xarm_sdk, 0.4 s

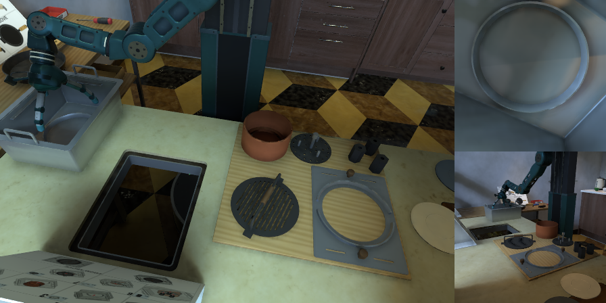R 214 -506 870, 0 1 -100, -100 2 0, 148, tips 0 -103 141, 88 51 141, -88 51 141. Base. Camera 842 95 1465, -68 -7 -73, -15 99 5
arm.set_servo_cartesian([213.5, -506.0, 869.7, 180.0, 0.5, -91.2])
arm.set_gripper_position(850)
arm.move_thumb(0.0, -102.7, 140.6)
arm.move_index(88.5, 51.1, 141.0)
arm.move_middle(-87.6, 50.6, 141.0)
base.move(0.0, 0.0, 0.0)

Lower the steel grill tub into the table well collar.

arm.set_servo_cartesian([213.9, -505.9, 796.7, 180.1, 0.2, -91.2])
arm.move_thumb(0.0, -102.6, 140.7)
arm.move_index(89.1, 51.3, 141.1)
arm.move_middle(-88.7, 51.0, 141.1)
base.move(0.1, 0.0, 0.0)
